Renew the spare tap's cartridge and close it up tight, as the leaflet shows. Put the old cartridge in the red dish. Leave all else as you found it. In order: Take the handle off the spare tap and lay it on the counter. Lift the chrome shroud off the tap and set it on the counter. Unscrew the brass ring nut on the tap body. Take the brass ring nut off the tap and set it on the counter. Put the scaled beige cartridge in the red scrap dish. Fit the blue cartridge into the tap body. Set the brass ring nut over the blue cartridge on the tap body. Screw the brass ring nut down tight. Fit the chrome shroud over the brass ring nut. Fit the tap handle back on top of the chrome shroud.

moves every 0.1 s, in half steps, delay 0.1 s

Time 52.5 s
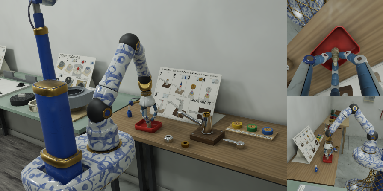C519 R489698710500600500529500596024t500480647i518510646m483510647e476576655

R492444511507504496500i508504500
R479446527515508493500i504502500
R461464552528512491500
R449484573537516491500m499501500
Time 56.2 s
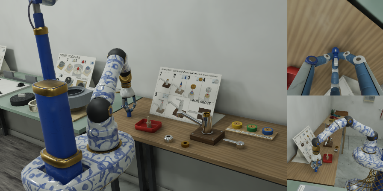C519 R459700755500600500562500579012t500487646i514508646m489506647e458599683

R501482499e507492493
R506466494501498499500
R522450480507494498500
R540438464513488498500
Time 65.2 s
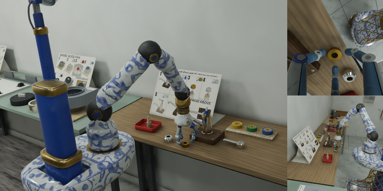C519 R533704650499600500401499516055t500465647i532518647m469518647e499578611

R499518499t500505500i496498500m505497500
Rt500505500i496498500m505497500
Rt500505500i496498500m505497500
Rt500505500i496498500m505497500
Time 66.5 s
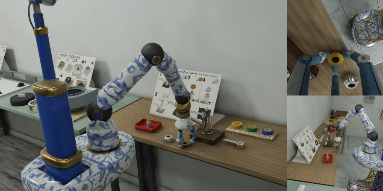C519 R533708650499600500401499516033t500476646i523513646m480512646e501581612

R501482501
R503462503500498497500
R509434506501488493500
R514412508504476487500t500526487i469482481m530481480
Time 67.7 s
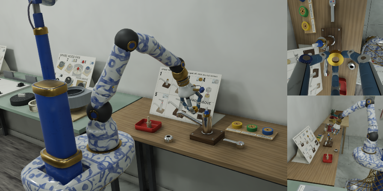C519 R547664659527595512412530464033t500476646i523513646m480512646e477563604

R567474537479464527500
R563490536479468530500
R549510528485476527500
R531526519489486520500
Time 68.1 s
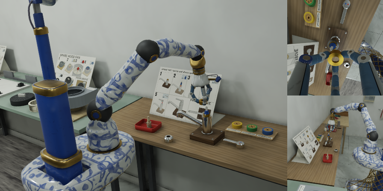C519 R560659666507600503420507440033t500476646i523513646m480512646e497576607

R516536510494492509500
R509538506499498501500
R503524500
hold
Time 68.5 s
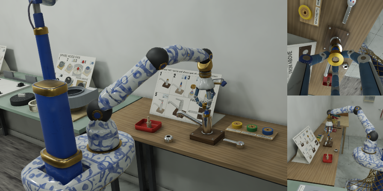C519 R563666668500600500423500436033t500476646i523513646m480512646e506586613

R500500500
hold
R500502500
R500514500
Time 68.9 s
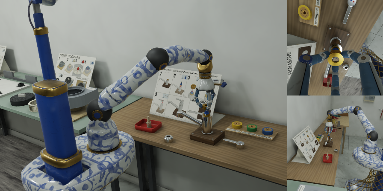C519 R563666668500600500423500436033t500476646i523513646m480512646e506586613

R500526500
R500532500
R499528499
R499524499
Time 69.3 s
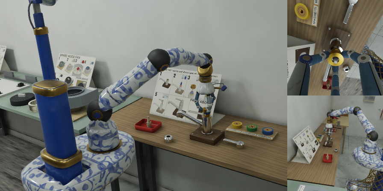C519 R563672668500600500423500437033t500476646i523513646m480512646e507588613

R500518500
R500510500
hold
hold
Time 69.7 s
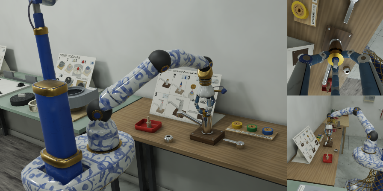C519 R563675668500600500423500437033t500476646i523513646m480512646e508589613

R500502500500522500500
R500502500500550500500
R500502500500580500500
R500502500501602501500t500533480i462477470m536476471
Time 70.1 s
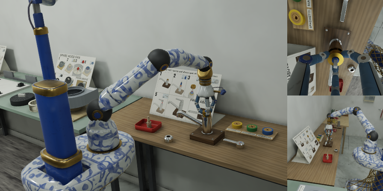C519 R563675668500600500410501456033t500476646i523513646m481512646e507588614

R499502499501614501500
R499502499501618501500
R499502499500618500500e490490521
R499502499499616501500
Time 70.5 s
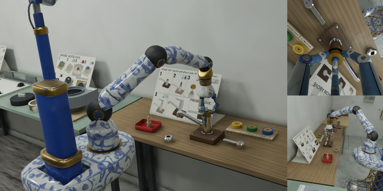C519 R564675668500600501406500534033t500476646i522513645m480511646e504585618

R499502499501616501500
R497502500501618501500
R497500500501618501500
R497500500501616501500
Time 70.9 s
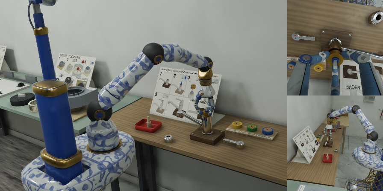C519 R564675667500600500462500593033t500476646i522513645m480511646e502583623

R496500501501616501500
R497500503501616501500
R497502503500616500500
R497500503500616500500
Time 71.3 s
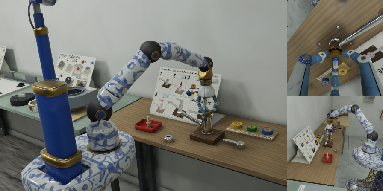C519 R564675667500600500543500590033t500476646i522513645m480511646e499581628

R497500503503616500500
R497500503503618500500
R499500504503618500500
R499500504500616500500
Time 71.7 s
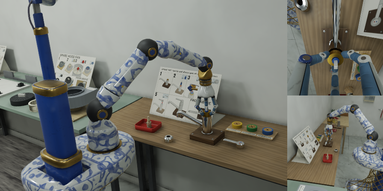C519 R563675667500600500596500528033t500476646i522514645m479511646e497580633

R499500504501616499500
R499500504501616499500e492500520
R500500503503616500500i464476471m538477470
R501500504503616500500
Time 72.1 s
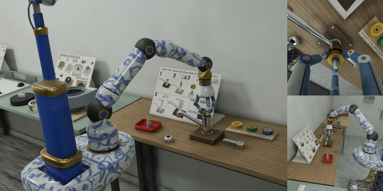C519 R563675667500600500586500449033t500476646i522514645m479512646e494580638

R501500504501616499500
R501500504500616500500
R500500503500616500500
R501500501501616499500
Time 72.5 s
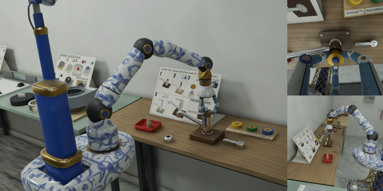C519 R563675667499600500519500402033t500476646i522513645m480512646e493581643

R501500501501616499500
R501500501500616500500
R501500501500616500500
R500500500500612500500
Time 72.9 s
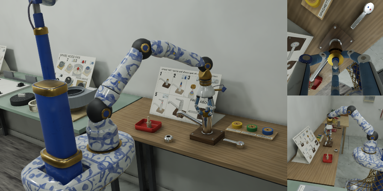C519 R563675667499600500440500420033t500476646i522513645m480512646e490582648

R500500500500592500500
R500500500500566500500
R500500500499536499500
hold
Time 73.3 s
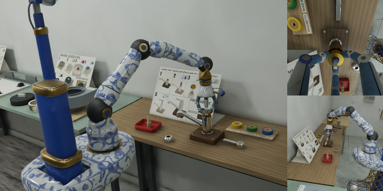C519 R563676667500600501405500467033t500476646i523513645m480512646e489584653

R499500499500502500500
hold
Rt500526486i470481480m529481480
Rt500509496i489493495m511493495
Rt500499500i500500501m500500501
R500498500i501501500m499501500
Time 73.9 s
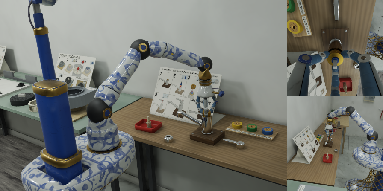C519 R563675667500600500405500470035t500474646i524513646m479512646e488584653

R500498500500496500500t500499500i501501500m499501500
R500498500500478500500t500499499i501501499m499501499
R500498500500452500500t500495500i504503500m494503500
R500498500499422499500t500492500i507504500m491505500
R500500500499398499500t500494501i505503501m493504500
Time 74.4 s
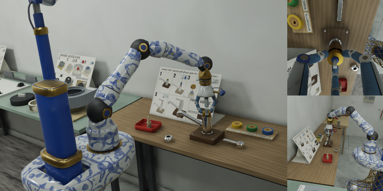C519 R563675667500600500411500454041t500471646i526515646m476514646e489584652

R500500500499388501500i502501501
R501498499499386501500
R501498499500384500500
R499498499500384500500
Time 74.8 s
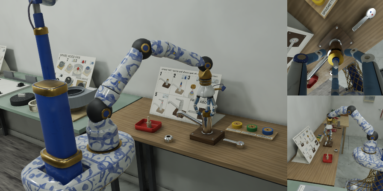C519 R563675667500600500468499405054t500465647i531518647m470518646e491582648

R500500500500384500500e512492467
R500500500500386500500
R501500499500386500500
R500500500500386500500
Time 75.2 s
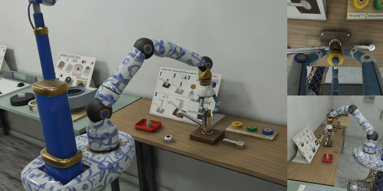C519 R563675667500600500549500413054t500465647i530517647m469518646e493581641

R500498500500384500500
R500498500500384500500
R500500500499386499500
R500500500497386500500
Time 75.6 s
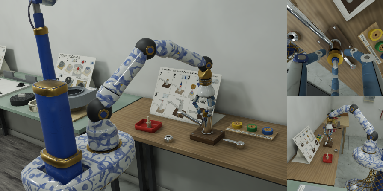C519 R563675667500600500598500478054t500465647i530517647m469518646e495580636

R500500500499384501500
R501500499499386501500
R500500497500386500500
R499498499500386500500
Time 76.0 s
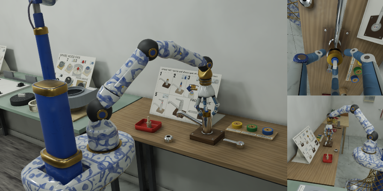C519 R564675667500600500582500557054t500465647i530517647m469518646e497581632

R500498500500384500500
R500500500500384500500e517508471
R500500500500386500500
R500500500500386500500
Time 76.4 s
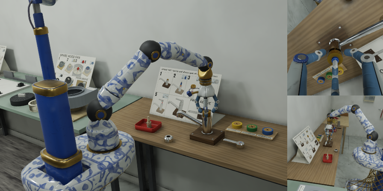C519 R563675667500600500513500599054t500465647i530517647m469518646e500581626

R500500500499384499500
R500500500499384499500
R500500500497386500500
R500500500499386501500
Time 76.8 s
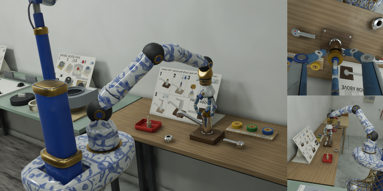C519 R563675667500600500435500576054t500465647i530517647m469518646e502583621

R500500500500386500500
R499500499500386500500e515516470
R499500499500386500500
R501500499500388500500
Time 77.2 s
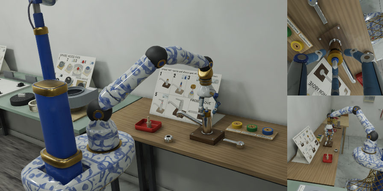C519 R563675667500600500400500504054t500465647i530517647m469518646e505586617

R500500500500408500500
R500500500500432500500
R500500500500464500500
R500500500500488500500
